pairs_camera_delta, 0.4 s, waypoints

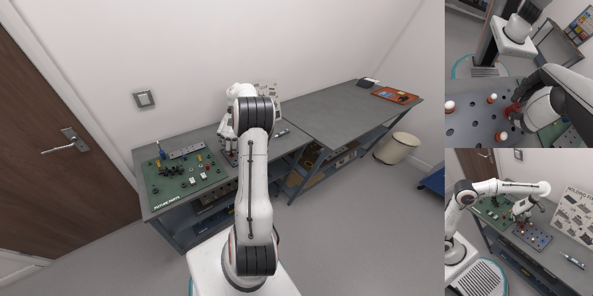R 56 4 830, 0 71 70, -26 68 -69, 23, tips 21 43 177, 34 86 178, 9 87 178, -15 61 80, -31 60 72. Base. Head -28 45. Camera 658, 0 -71 -70

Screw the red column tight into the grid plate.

position x=+0 y=-1 z=+0 rotation rx=+0.1 ry=-32.4 rz=-32.0 grip=+7 thumb thumb_x=+0 thumb_y=-3 thumb_z=+0 index index_x=+0 index_y=+4 index_z=+0 middle middle_x=+0 middle_y=+4 middle_z=+0 ring ring_x=+0 ring_y=+0 ring_z=+1 little little_x=+0 little_y=+0 little_z=+1 | base forward=+0 left=+0 turn_left=+0.1 | head pan=+0.1 tilt=+0.0
